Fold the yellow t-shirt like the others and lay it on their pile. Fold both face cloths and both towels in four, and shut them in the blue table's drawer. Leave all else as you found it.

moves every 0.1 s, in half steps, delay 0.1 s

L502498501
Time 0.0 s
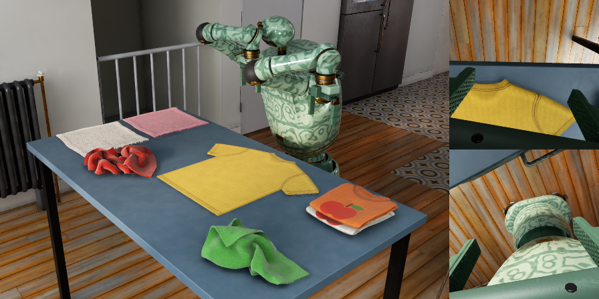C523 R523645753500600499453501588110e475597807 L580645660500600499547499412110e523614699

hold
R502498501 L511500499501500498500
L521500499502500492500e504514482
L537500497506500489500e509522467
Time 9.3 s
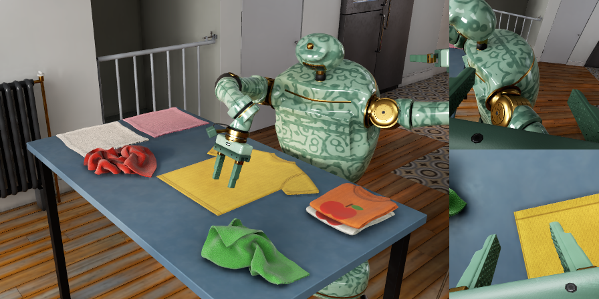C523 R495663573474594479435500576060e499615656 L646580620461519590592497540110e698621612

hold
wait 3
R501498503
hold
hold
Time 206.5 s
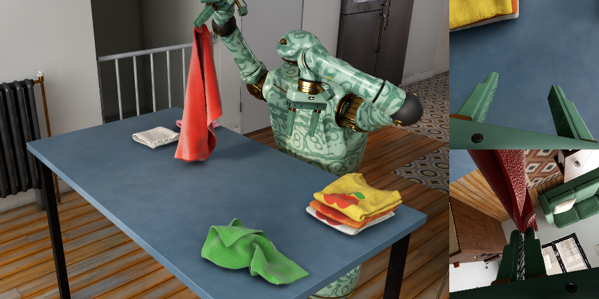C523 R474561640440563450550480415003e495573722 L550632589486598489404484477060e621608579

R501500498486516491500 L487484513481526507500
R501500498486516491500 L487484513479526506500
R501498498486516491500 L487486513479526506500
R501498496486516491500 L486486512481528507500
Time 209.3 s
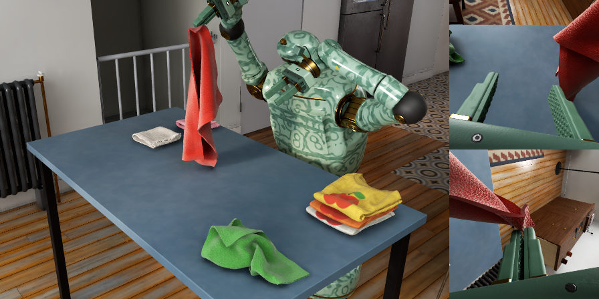C523 R474562635431562461465425444003e502575711 L530612607423557472466500594060e624607580

hold
hold
hold
hold
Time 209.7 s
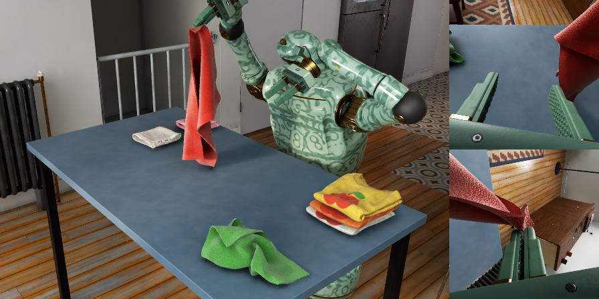C523 R474562635431561461465425444003e502575711 L530612607423557472466500594060e624608580

hold
hold
hold
hold
hold
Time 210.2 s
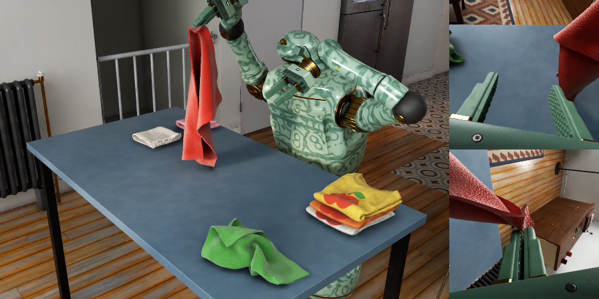C523 R474562635431561461465425444003e502575711 L530612607423557472466500594060e624608580

hold
hold
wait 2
R504504495 L498502506500498500500
R507510490 L494506511499494502500
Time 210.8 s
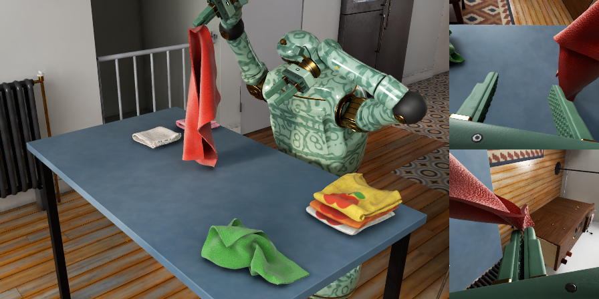C523 R474562635431561461465425444003e502575710 L530612607423557472466499594060e624607580

R512516483 L491512516497492501500
R514518477 L489516522497492501500
R514520475 L486518523499492502500
R516522476 L486518523500490500500
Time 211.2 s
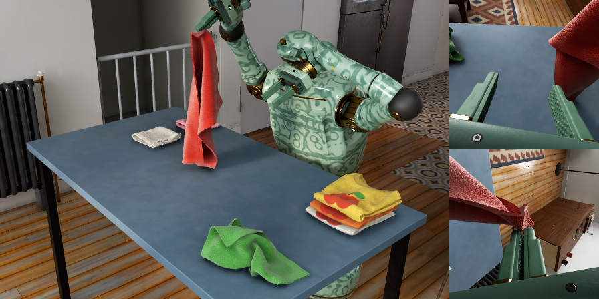C523 R476565630431561461465425444003e502576707 L527615610424556467460500592060e618604581

R516522476 L486518523500490500500
R514522477 L488518524499490502500
R516522476 L489518522499490502500
R516522476 L487516521499490502500
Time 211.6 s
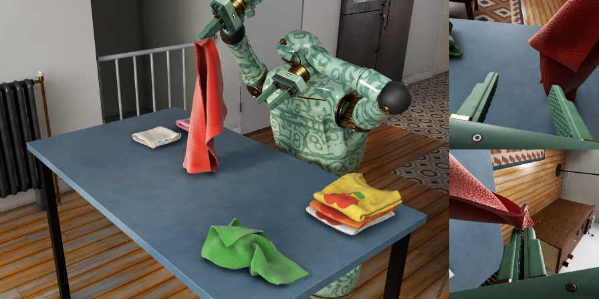C523 R479571625431561461465425444003e503578704 L524619615426556461453500588060e610600583

R516520476 L486516523499492502500
R514520475 L488518524499492502500
R516522476 L488518524499490502500
R516522476 L488518524499490502500
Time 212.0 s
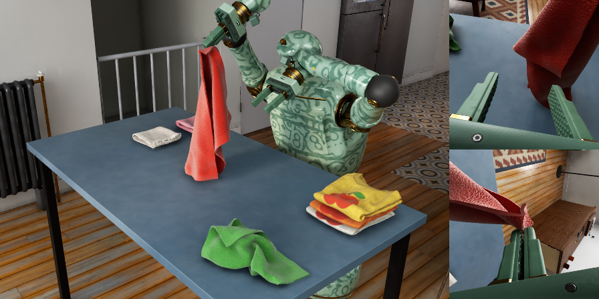C523 R482575619432562461465425444003e504581699 L521623619429554456447500585060e602595586

R516522476 L486516523497490501500
R514520477 L489516522498490499500
R512516481 L490514518500492500500
R509510486 L494510513
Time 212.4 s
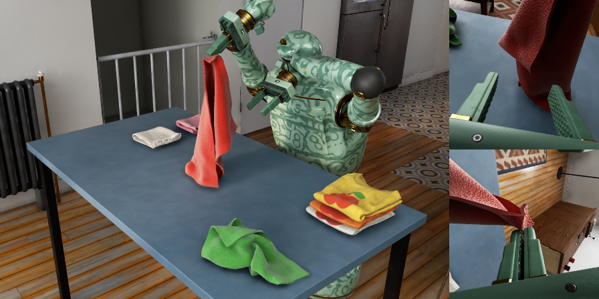C523 R485580614431562461465425444003e506583695 L519626624432553450441500581060e593591591

R506506494 L498504508499498502500
hold
L501498503500500500500
hold
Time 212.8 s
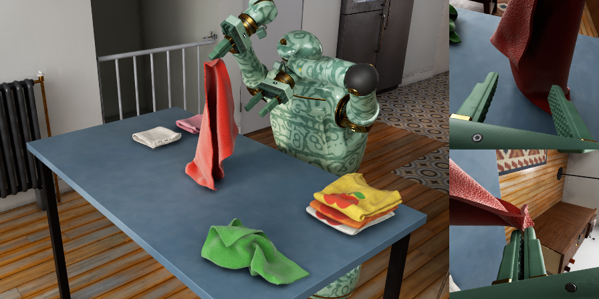C523 R486582612431562461465425444003e506583695 L518628625432553449440500580060e592591592

hold
hold
hold
hold
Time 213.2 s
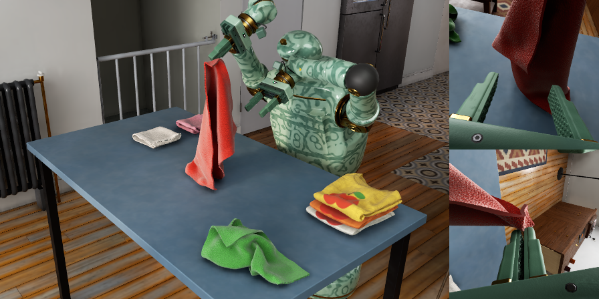C523 R486582612432562461465425444003e506583695 L518628625432553449440500580060e592591592

hold
hold
hold
hold
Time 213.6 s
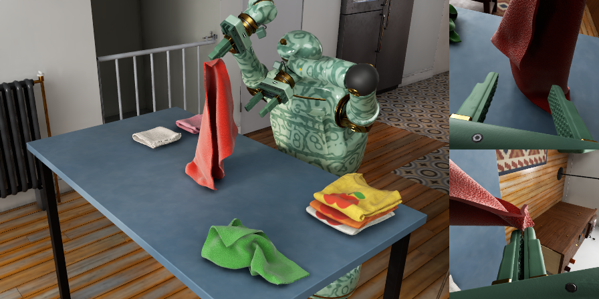C523 R486582612432562461465425444003e506583695 L518628625432553449440500580060e592591592

hold
hold
hold
hold
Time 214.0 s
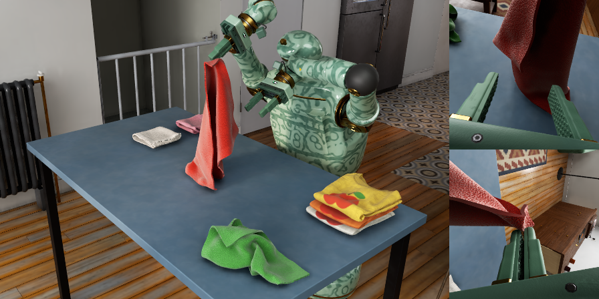C523 R486582612432562461465425444003e506583695 L518628625432553449440500580060e592591592

hold
hold
hold
hold
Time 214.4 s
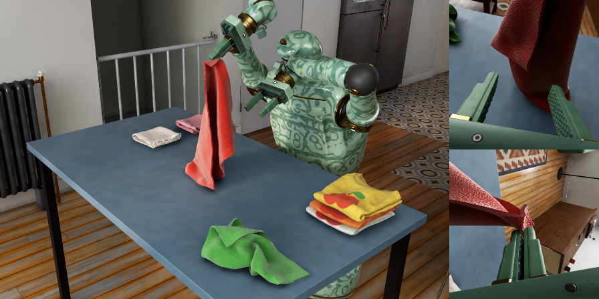C523 R486582612432562461465425444003e506583695 L518628625432553449440500580060e592591592

hold
hold
L496504494500496500490
L492510487500492500500
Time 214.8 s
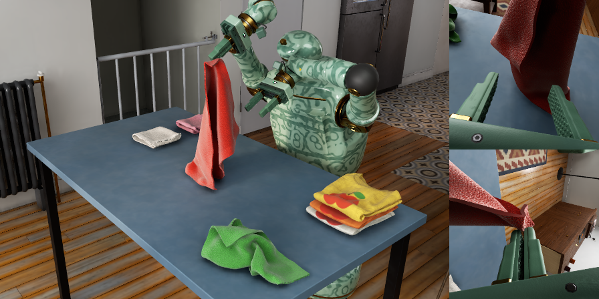C523 R486582612432562461465425444003e506583695 L518628625432553449440500580060e591591592

L486518479500490500500
L483520474500488500500
L479522472500490500500
L477522474500494500500
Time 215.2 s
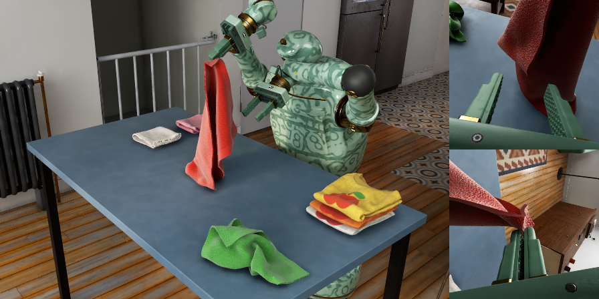C523 R486582612432562461465425444003e506583695 L515631621436553444434500575050e589592592

L477520474500496500500
L476520476
L474520477
L474522475
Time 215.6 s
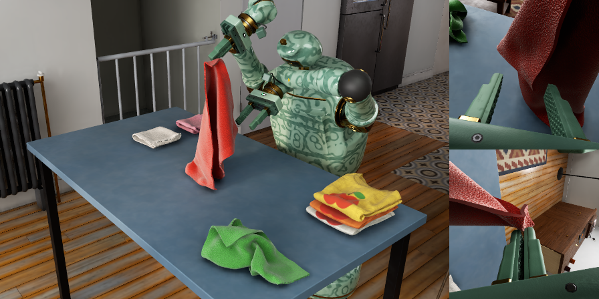C523 R486582612432562461465425444003e506583695 L509636614438553442432500573050e586597589

L474520475
R502498501 L476520477
L480514483
L485510487e499504497
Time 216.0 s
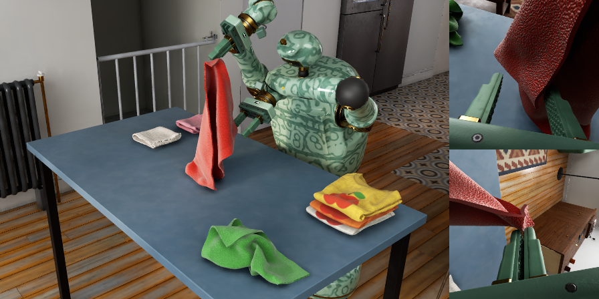C523 R486582612432562461465425444003e506583695 L504641609438553442432500573050e585600588

L494504494
L498500499
hold
hold
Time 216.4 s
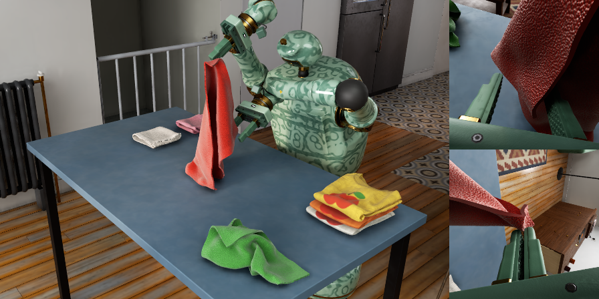C523 R486582612432562461465425444003e506583695 L502642607438553442432500573050e584601587

hold
hold
hold
hold
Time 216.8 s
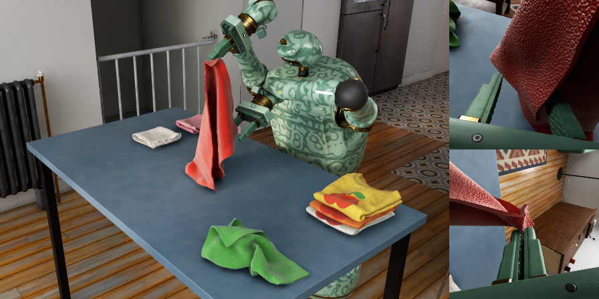C523 R486582612432562461465425444003e506583695 L502642607438553442432500573050e584601587

hold
L501498503500500500460
L501498503500500500460
L502498501500500500461
hold
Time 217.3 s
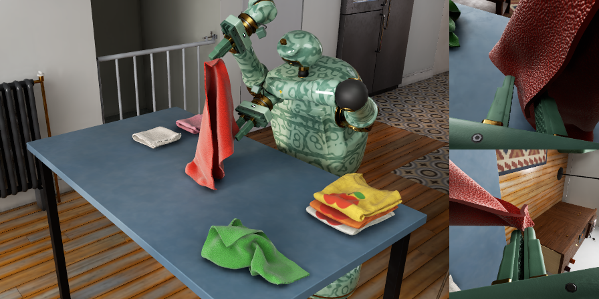C523 R486582612432562461465425444003e506583695 L502642607438553442432500573008e584601587

hold
hold
hold
hold
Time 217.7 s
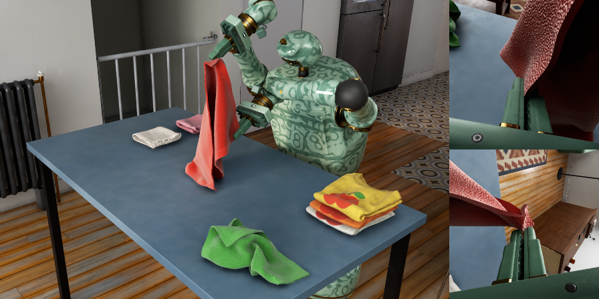C523 R486582612432562461465425444003e506583695 L502642607438553442432500573003e585601587

hold
hold
hold
hold
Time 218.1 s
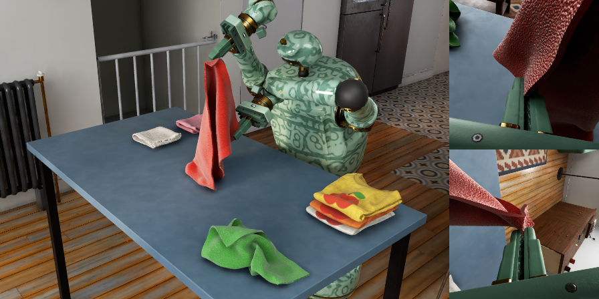C523 R486582612432562461465425444003e506583695 L502642607438553442432500573003e585601587

hold
hold
hold
hold
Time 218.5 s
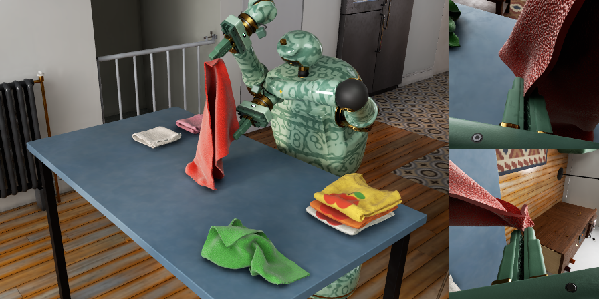C523 R486582612432562461465425444003e506583695 L502642607438553442432500573003e585601587

hold
hold
hold
hold
R494498506499498497500 L503490497497504497500
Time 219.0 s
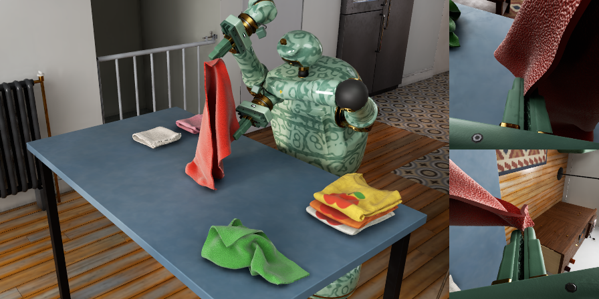C523 R486582612432562461465425444003e506583695 L502642607438553442432500573003e585601587

R485498514497498497500 L505480491492510493500
R477498520494496494500 L506470483487514487500
R471500524494496494500 L505462478482518484500
R469500526494496494500 L505456477481520481500
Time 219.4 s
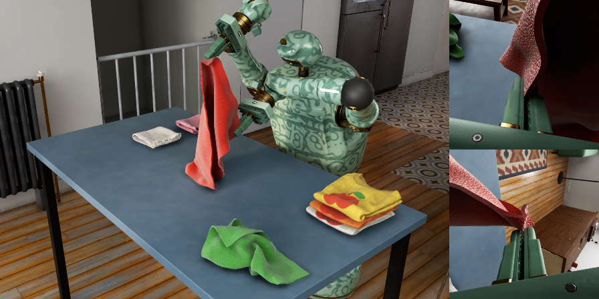C523 R481582616435562457464424446003e498584700 L503637604437554444440512579003e590599586

R469500524494494492500 L503454478481520481500
R470498522494494492500 L501452477481520481500
R468498521494496494500 L499452479481520481500
R470498520492496493500 L498450480481520481500
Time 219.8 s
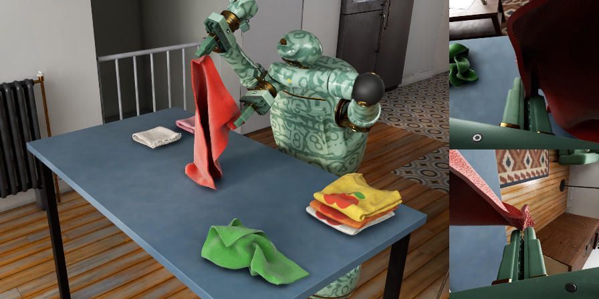C523 R474582621440563452462424448003e490585706 L503627599437555446455531584003e596596587

R471498518492496491500 L495448484481520481500
R472496516494496492500 L492448485481520481500
R472494514494494494500 L490448484481520481500
R472492514494494494500 L489448482481518481500
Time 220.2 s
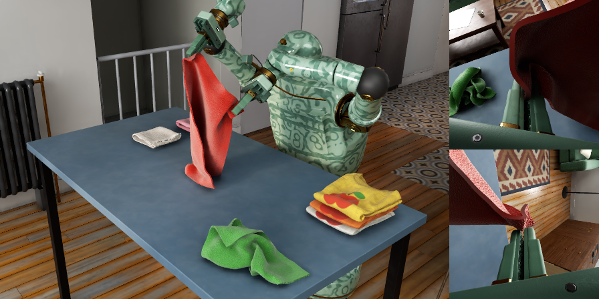C523 R468581624445564446460423450003e483588710 L501616595437557447474548584003e599592589

R472490514494496494500 L485444482481520481500
R473486512492496493500 L483442482481520481500e490488511
R474486510492496493500 L483442482480520483500e484490512
R474486508494494494500 L480446483481520481500e482488515
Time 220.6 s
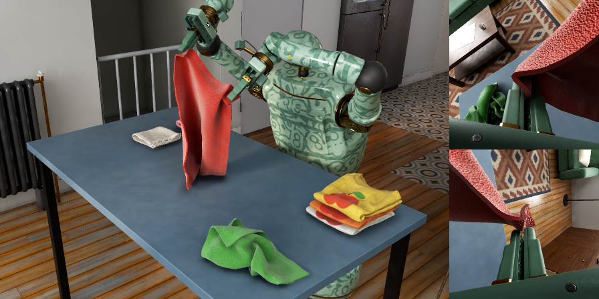C523 R462579626451564441457423453003e479590714 L497604591438559449493561579003e597589592

R474486508494494494500 L480444485481520481500e478488516
R476488509492496493500 L481444488481520481500e472490516
R477490507492496493500 L481446488481520481500
R475492507494496494500 L478446489480520483500
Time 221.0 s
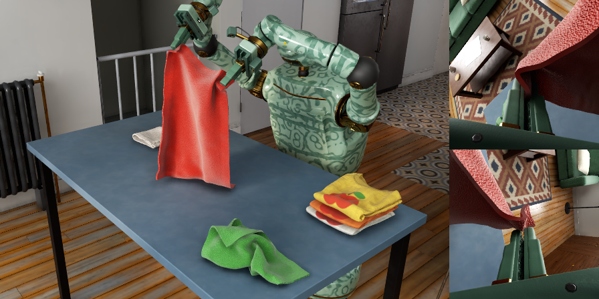C523 R456576628456563436455423455003e477592715 L493593587439561450514570570003e591586596

R473490504494496494500 L478444491480520483500
R475490505492494493500 L477444493481520481500
R477492505492494493500 L477444493481520481500
R476494503494496494500 L475446494479520481500
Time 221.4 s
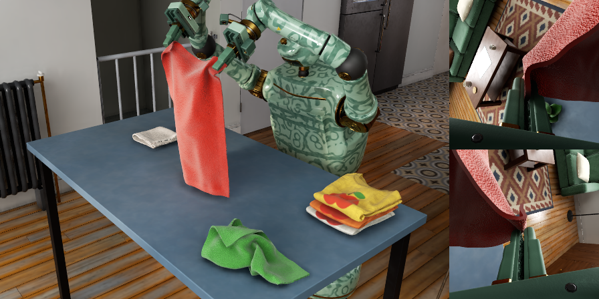C523 R451575629461562432453423457003e476593716 L488582585440563451531575558003e586582602

R479494501494496494500 L477448495480520483500
R485494501494496494500 L482458496483516486500
R489496501 L488470498489510490500
L494484500493506496500
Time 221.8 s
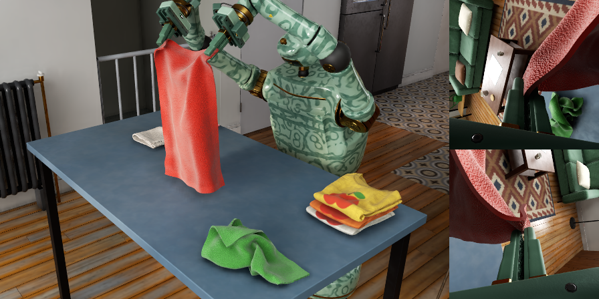C523 R446574629467561428451423459003e475595716 L483572584441564451548576543003e574579615

R500498500 L499494502
hold
hold
hold
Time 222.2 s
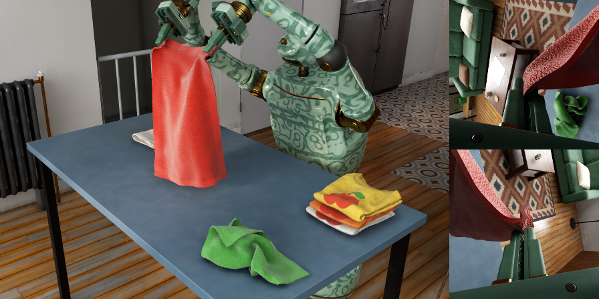C523 R446574629466561428451423459003e475595716 L483572584441564451549577541003e574579615

hold
hold
hold
hold
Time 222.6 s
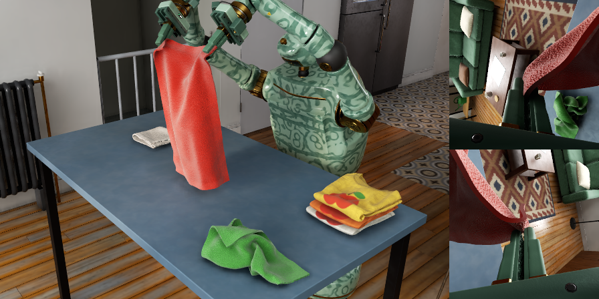C523 R446574629466561428451423459003e475594716 L483572584441564451549577541003e574579615

hold
hold
hold
hold
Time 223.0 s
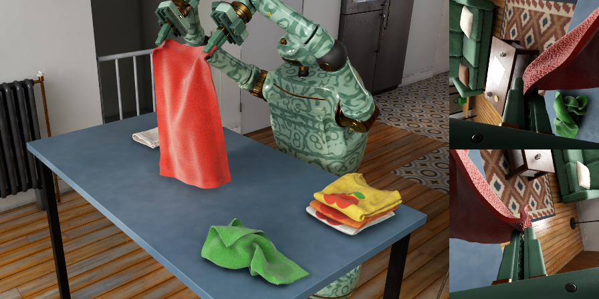C523 R446574629466561428451423459003e475594716 L483572584441564451549577541003e574579615

hold
hold
hold
hold
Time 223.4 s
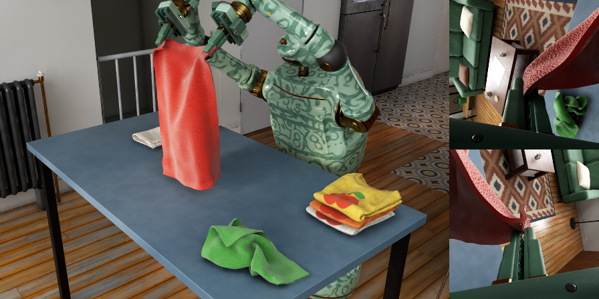C523 R446574629466561428451423459003e475595716 L483572584441564451549577541003e574579615

hold
hold
hold
hold
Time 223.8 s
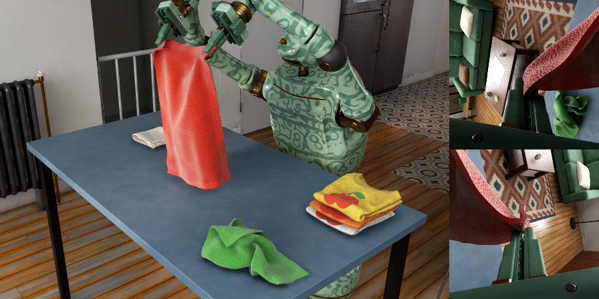C523 R446574629466561428451423459003e475595716 L483572584441564451549577541003e574579615

hold
hold
hold
hold
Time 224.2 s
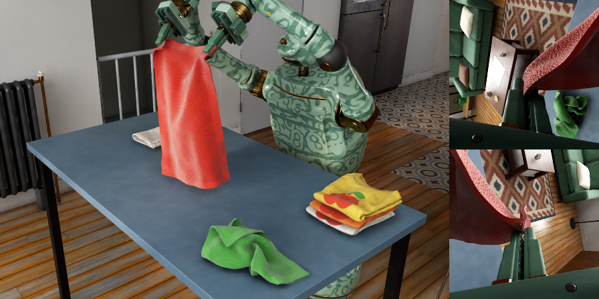C523 R446574629466561428451423459003e475595716 L483572584441564451549577541003e574579615

hold
hold
hold
hold
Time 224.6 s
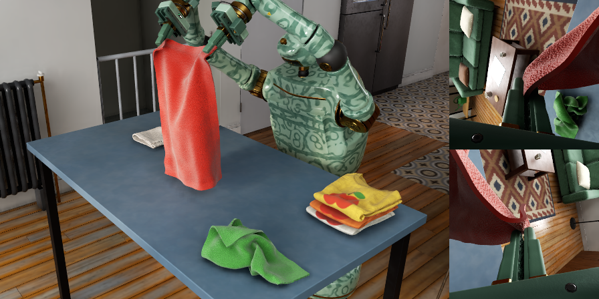C523 R446574629466561428451423459003e475595716 L483572584441564451549577541003e574579615

hold
hold
hold
hold
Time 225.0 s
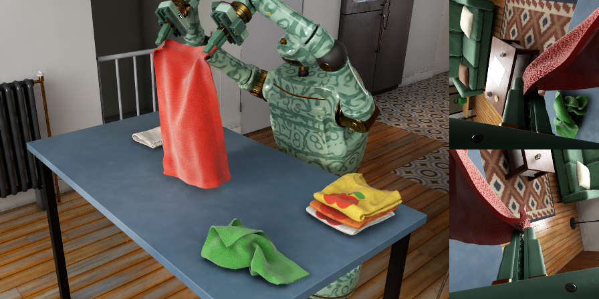C523 R446574629466561428451423459003e475595716 L483572584441564451549577541003e574579615

hold
R501510509503500499500 L509510499501500496500
R501524517506502496500 L516526497504500495500
R504540527506504494500 L524542504504500493500
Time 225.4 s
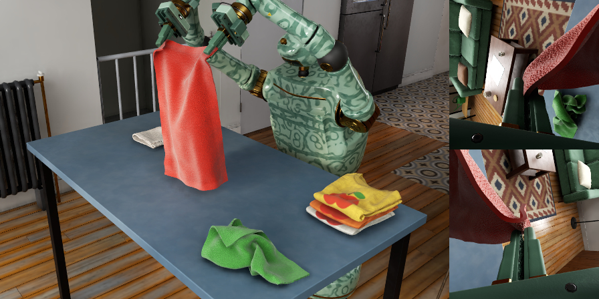C523 R446577630467562429450425457003e473596717 L484574584442566451550575542003e576579613

R511552531508504494500 L530554512507502492500
R522554535509502492500 L537554522507500490500
R533550534509500490500 L539552529507500490500
R539548536510500489500 L541548534507500490500
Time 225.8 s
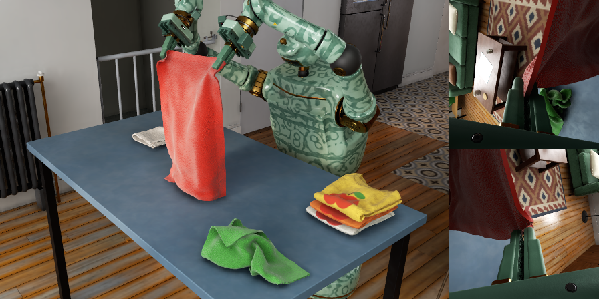C523 R450588637468568433446430454003e467602725 L491586588446571454554570546003e584580605

R543546535507500490500 L543546535509500490500e527516469
R544546533507498492500 L541544534509500492500e522518469
R544546533507498492500 L540546534507500492500e519518473
R543546535507500490500 L543544537507500490500e516518476
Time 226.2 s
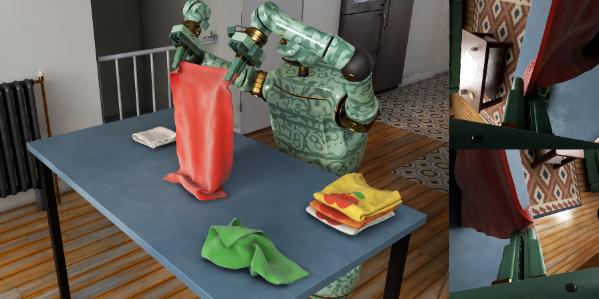C523 R459598644473573437442435451003e463607731 L500596595450576458558565549003e590583599

R543544537507500490500 L543544535507500490500e516516478
R541546534510500489500 L541546534510500489500
R541546534510500489500 L541548534511500487500
R541548534510500489500 L541550534511500487500
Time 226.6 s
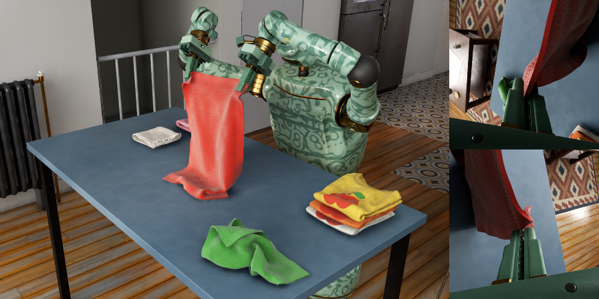C523 R468609651478578441437443447003e460612736 L509606603457582463563557553003e594586594

R541548534510500489500 L541548534510500489500
R541548534511500487500 L541546534510500489500
R543546537511500487500 L541546534510500489500
R543544537513498487500 L543546537511500487500
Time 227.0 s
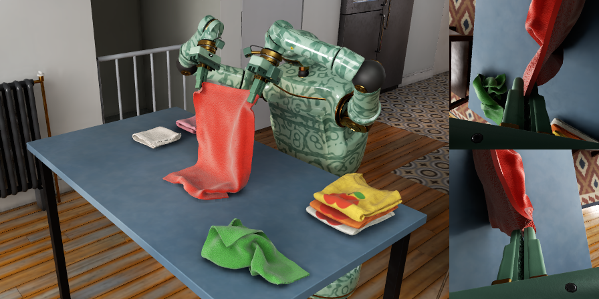C523 R476619659485583447432452444003e458617740 L517617610463588469567548557003e597589591

R543544537513498487500 L543546537511500487500
R545544538511500487500 L545544538513500485500
R545542538511500487500 L547542538513500485500
R547540538513500485500 L547540538511500485500
